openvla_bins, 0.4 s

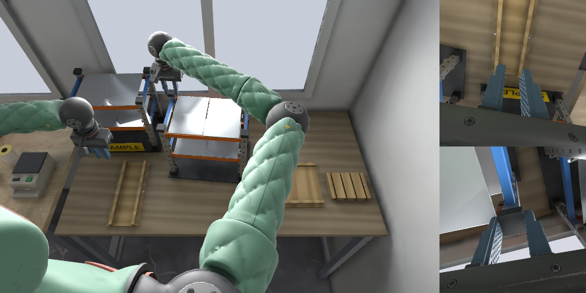R -190 -216 1136, 3 59 81, -99 -7 9, 28. L -395 28 979, 3 59 81, -99 -7 10, 19. Base. Camera 1107, -3 -59 -81

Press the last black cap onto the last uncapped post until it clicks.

128 124 125 128 128 128 99 128 127 129 128 128 128 44 128 128 128
